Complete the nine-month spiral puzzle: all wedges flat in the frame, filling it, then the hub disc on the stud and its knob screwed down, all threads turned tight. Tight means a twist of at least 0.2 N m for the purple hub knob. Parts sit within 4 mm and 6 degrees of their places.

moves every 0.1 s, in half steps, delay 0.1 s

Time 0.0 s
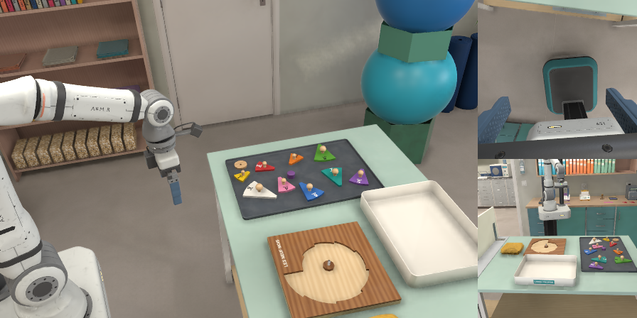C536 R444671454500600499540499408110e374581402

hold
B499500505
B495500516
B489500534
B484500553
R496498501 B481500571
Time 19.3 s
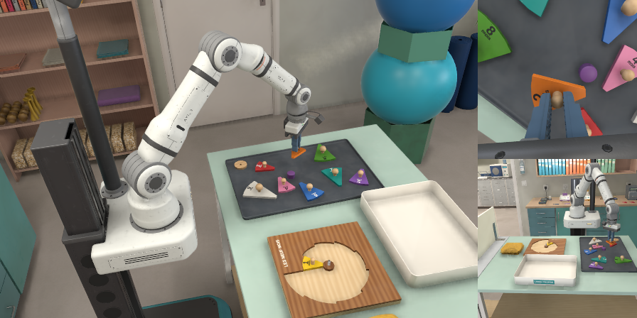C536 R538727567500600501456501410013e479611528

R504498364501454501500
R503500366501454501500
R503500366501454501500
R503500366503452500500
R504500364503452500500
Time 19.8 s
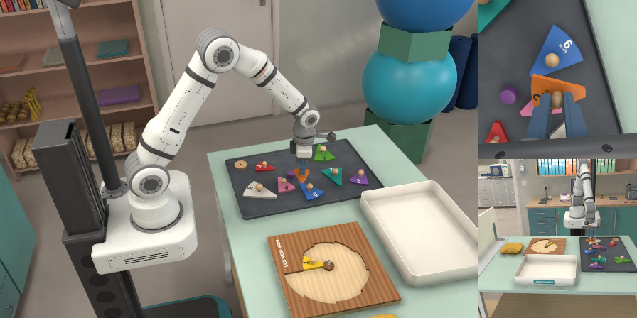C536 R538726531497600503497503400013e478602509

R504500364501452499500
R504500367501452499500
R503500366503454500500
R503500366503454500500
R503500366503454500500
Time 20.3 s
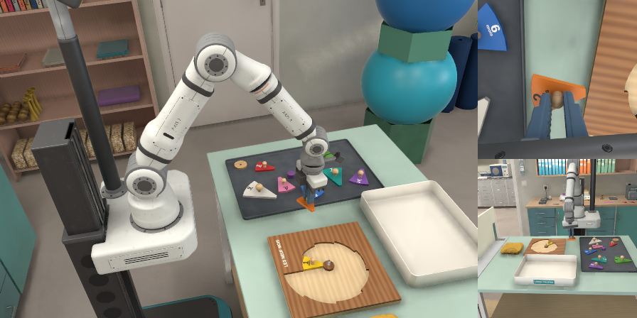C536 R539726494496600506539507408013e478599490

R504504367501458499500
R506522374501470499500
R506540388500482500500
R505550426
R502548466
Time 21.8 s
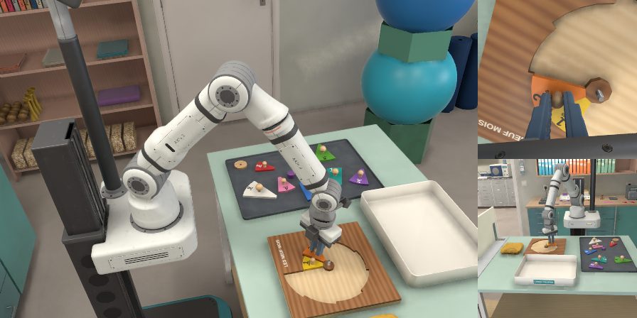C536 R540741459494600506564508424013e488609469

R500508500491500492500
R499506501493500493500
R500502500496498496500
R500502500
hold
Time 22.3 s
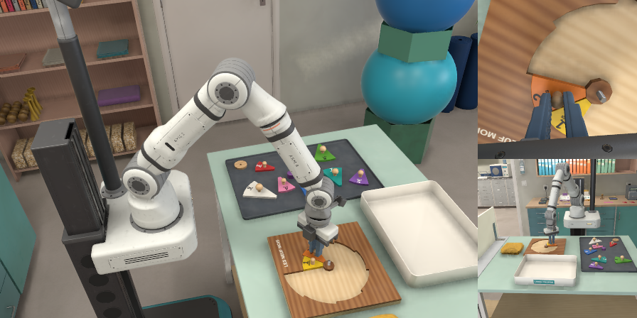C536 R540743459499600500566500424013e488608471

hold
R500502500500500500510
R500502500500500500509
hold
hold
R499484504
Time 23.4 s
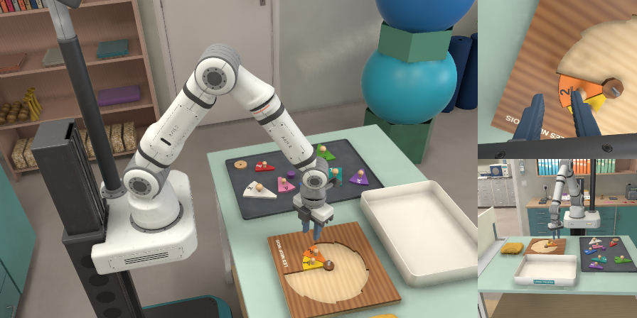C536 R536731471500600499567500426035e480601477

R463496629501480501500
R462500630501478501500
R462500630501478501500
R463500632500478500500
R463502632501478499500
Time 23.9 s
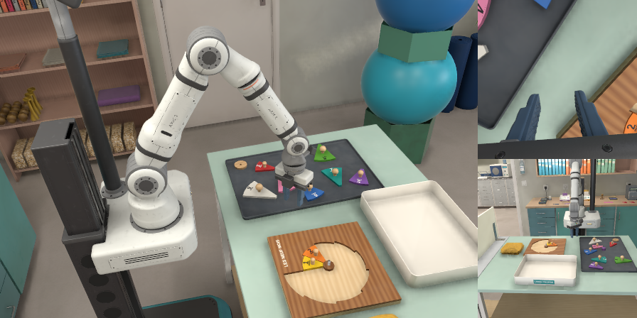C536 R526730505500600499580500440039e473596494

R462502633503478500500
R462500630501478501500
R462500630501478501500
R463502632501478501500
R463502632503478500500
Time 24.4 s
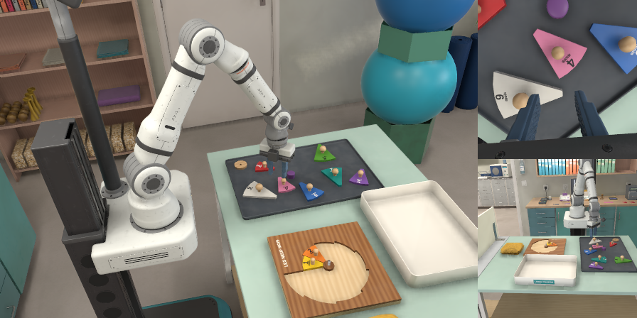C536 R516730540500600499590500457039e468597511

R463506629503480500500
R464516625501484501500
R471528604501488501500
R482538567
R493532530
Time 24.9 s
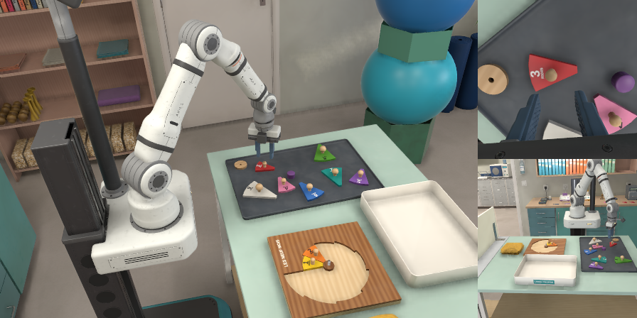C536 R508734571500600499596500471039e466603529

R499518510
hold
hold
hold
R501516499500498500500
R500532500
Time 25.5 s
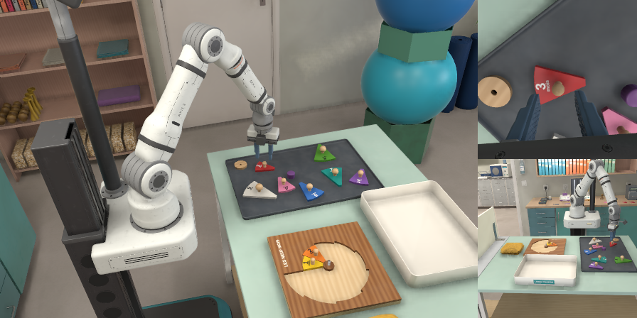C536 R507738573500600500596500471039e467606533

R501536501
R501530501500500500470
R500518500
R500510500
hold
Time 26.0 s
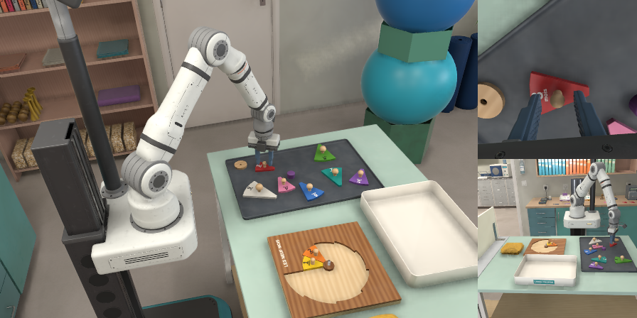C536 R508745573499600500596500471032e471610536

hold
hold
hold
R501472496
R503442489
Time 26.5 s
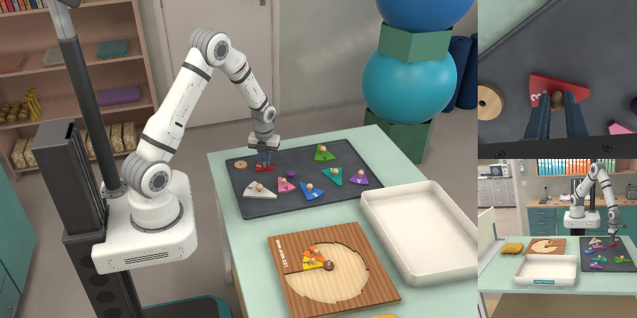C536 R508745573499600500596500471015e471610536

R511420466501502499500
R521414442501508499500
R533436415500520500500
R541466392501532501500
R546488382501542501500
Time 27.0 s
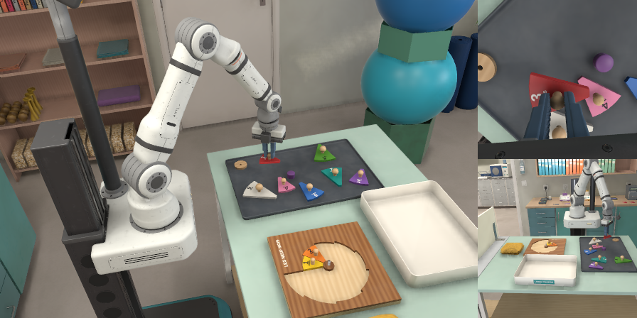C536 R513727558500600501592500462015e465599522

R545496379501548501500
R544500381501550501500
R544502381501550501500
R545500379501548501500
R545500379501548501500
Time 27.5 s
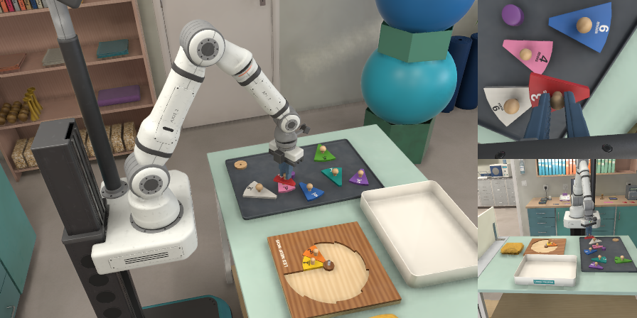C536 R525726526499600504567503426015e469596505

R545500379501550501500
R547502381501550501500
R547502381503548503500
R545500379501548504500
R545500379501548504500
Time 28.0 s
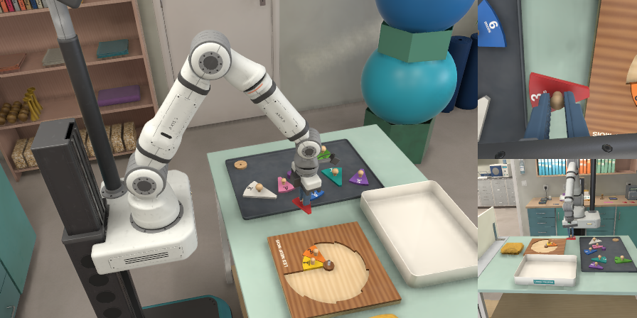C536 R537726494500600507528507404015e475597490

R546506382500542503500
R541524389501530501500
R536542403500518500500
R523550439
R511548474
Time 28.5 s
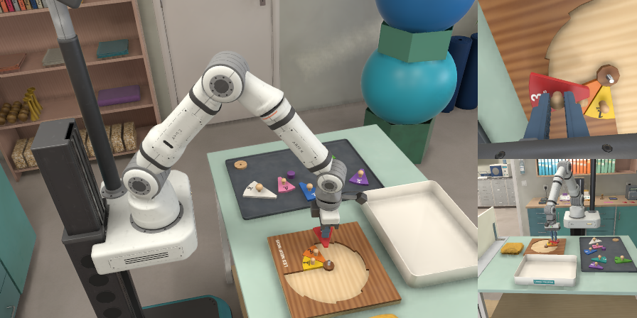C536 R547732465500600509498509400015e484605474

R503530494
hold
R500500500500500500500
hold
hold
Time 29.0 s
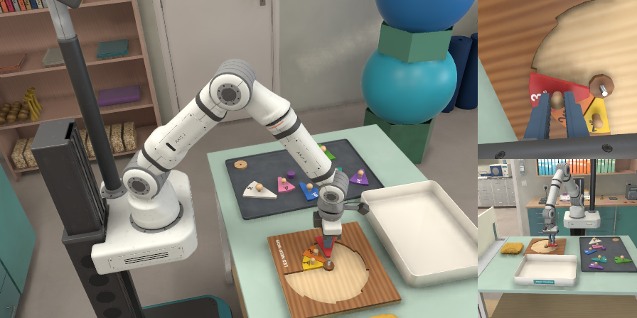C536 R548737463500600508499508400015e489609472

R499510499
R499518499501500499500
R497516497501498499500
R496510496499496499500
R497508497494498500500
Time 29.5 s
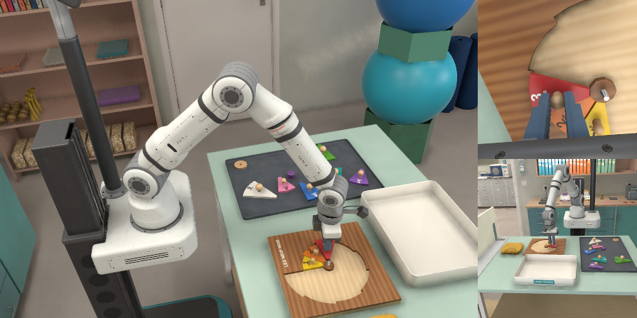C536 R548740463500600509500509400015e490610471

R500508500492500500500
R501508501490498499500
R500506503492498500500
R499502501494500500500
hold
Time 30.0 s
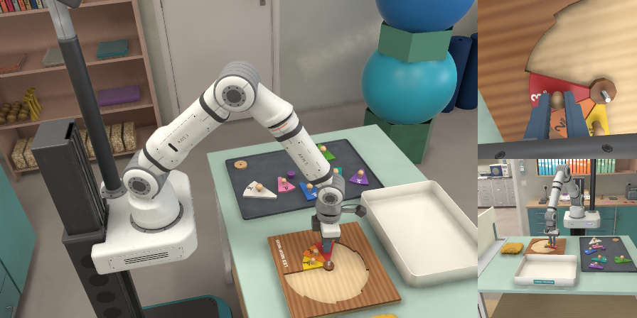C536 R548742463500600501501501400015e491611473

R500500500
hold
R500500500500500500510
R500500500500500500509
hold
hold
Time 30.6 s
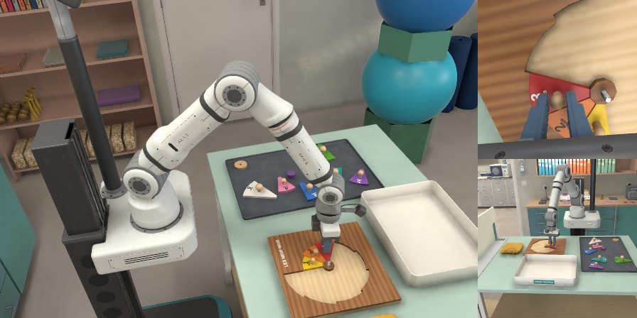C536 R548743463500600501501501400024e491611473

R499494501
R496472507
R493450521500498500516
R482442555500496500500
R473450591500494500500
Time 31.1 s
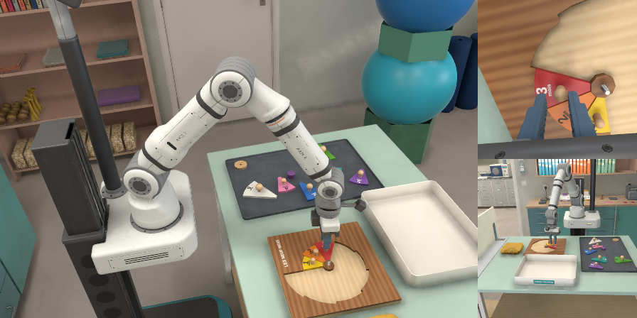C536 R547737465501600501501501400024e488608475

R467468613500490500500
R463488623500486500500
R462498625500486500500
R463500626501486501500
R463500626501484501500
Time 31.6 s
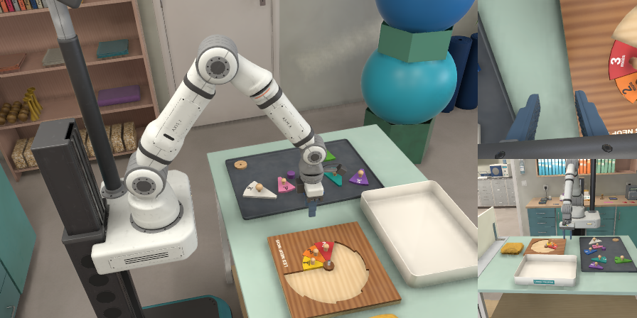C536 R538730494501600500511500401040e479600490

R463500626500484500500
R462500625500484500500
R462502625501486501500
R464510622501488501500
R469522612501488501500
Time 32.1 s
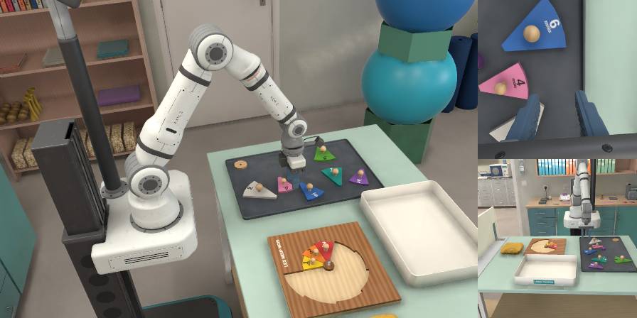C536 R528730528500600500525500403040e474599507

R477534578
R488536541
R497524514
R500510506501498499500
hold
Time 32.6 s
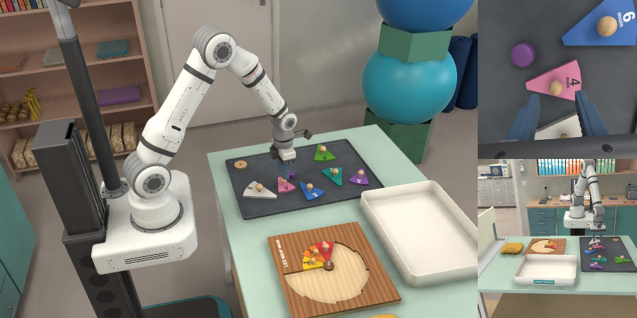C536 R523737545500600500530500405040e476604518

R499500499500500500500
hold
R501502499
R500516500
R499530501
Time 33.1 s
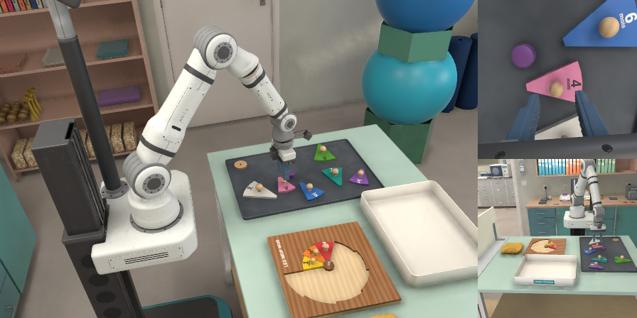C536 R523738545500600500531500405040e476604518

R500534503
R500530500500500500470
R500518500
R500510500
hold
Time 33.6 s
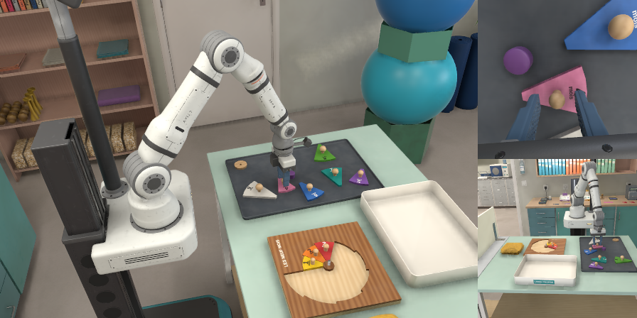C536 R523745546500600500531500405035e480608521

hold
hold
hold
hold
R501470496
R503440489500498500500
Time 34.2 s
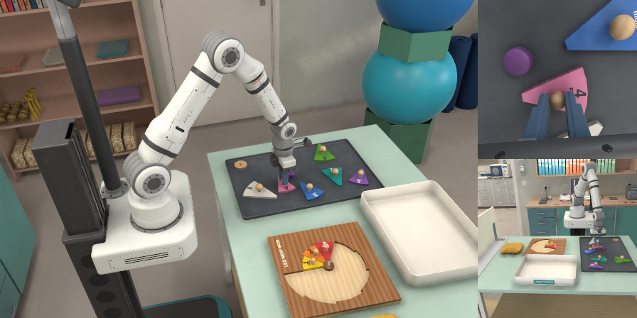C536 R523745546500600500531500405017e480608521

R512416465500490500500
R525414438500478500500
R536438415501454499500
R540468405501430499500
R540490402500418497500
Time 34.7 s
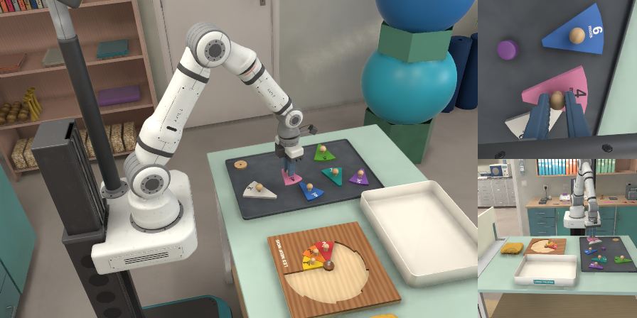C536 R528727533501600501548501412017e472598509

R541498401501414496500
R540500402500414494500
R540500402500414494500
R540500402499414496500
R540500402499414496500
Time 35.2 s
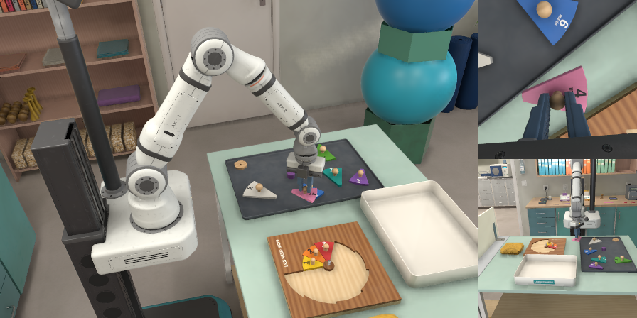C536 R539726507502600503596499471017e476598495

R540500402499414493500
R539500403499414493500
R540500402499414493500
R543504402499416493500
R541522401499434493500
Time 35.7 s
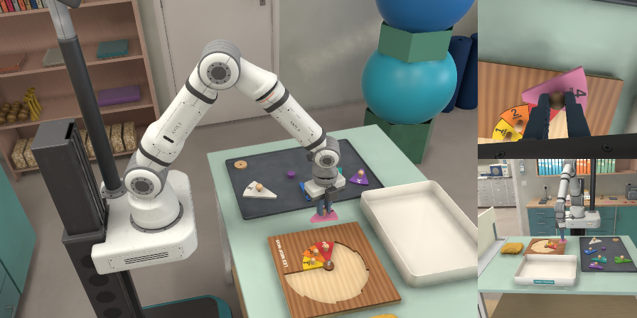C536 R550726481503600505588495548017e482602482

R537540405499456496500
R525550435499478499500
R514548469499492499500
R503528491
R499508499
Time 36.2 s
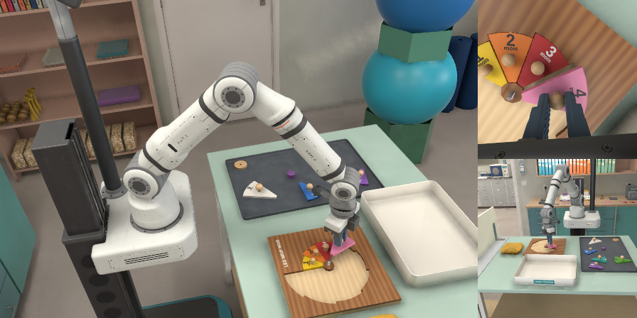C536 R558736461504600506565493576017e491611471

hold
hold
R501512499
R503522497
R499520496
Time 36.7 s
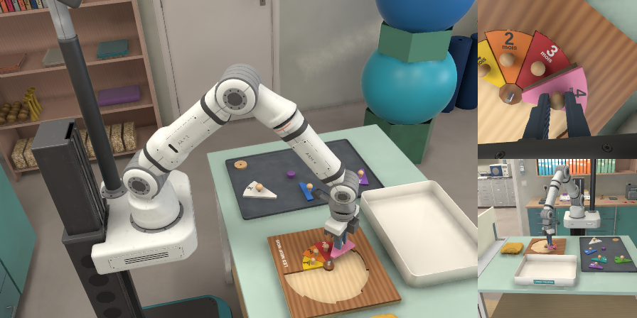C536 R557738461505600506565493576017e492612471

R496510496499498499500
R496508499496498501500
R499508501492498506500
R499510501492498509500
R499508501494500506500
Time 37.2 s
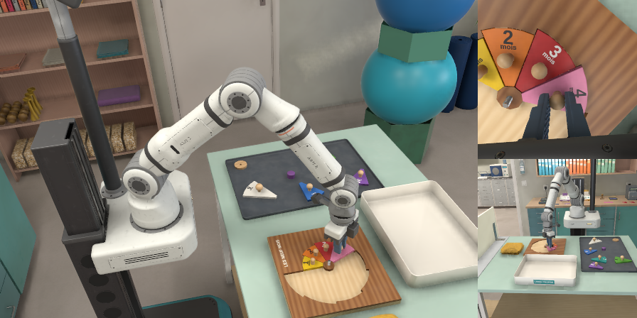C536 R557742460503600503564496577017e494615471

R500504500497500503500
hold
hold
R500502500501500499510
R500502500500500500509
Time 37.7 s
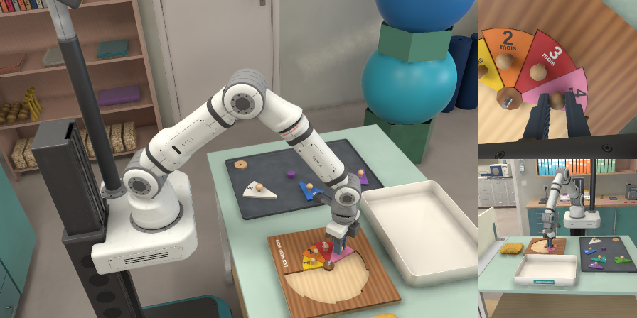C536 R557742460500600499564501577017e495616472

hold
R500500500
R499494501501500499500
R501472507
R506452517500502500516
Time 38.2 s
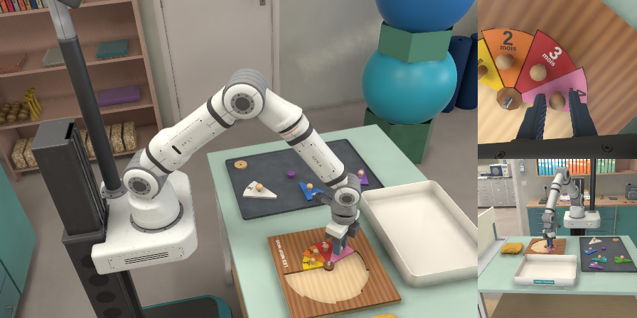C536 R557742460500600500564500577026e495616472

R519442549500516500500
R529448579500534500500
R536466589500556500500
R533486583500572500500
R532498579501578501500
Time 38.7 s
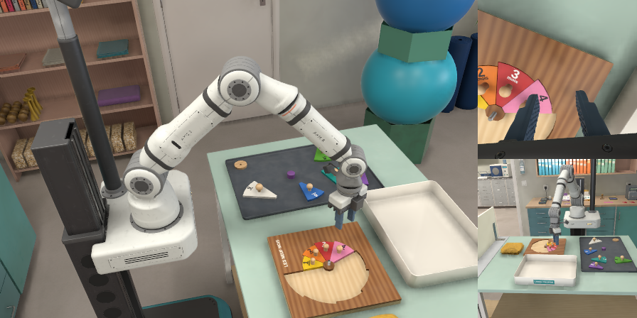C536 R564730477500600499584500554042e492612481

R529500579501580501500
R529500579500582500500
R529500579500582500500
R530500577500582500500
R530500577500580500500
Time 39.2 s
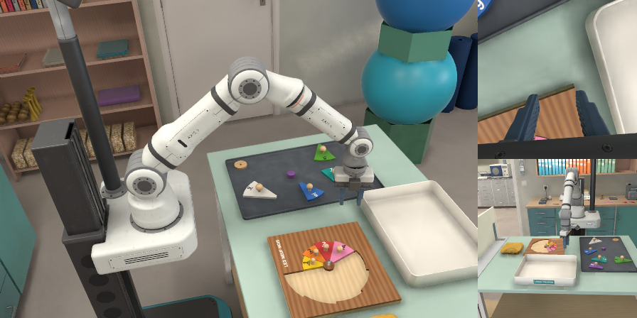C536 R572730498500600499598500482042e497616492

R530500577501580499500
R529500579501582499500
R529500579500582500500
R530500577501580501500
R530500577501580501500
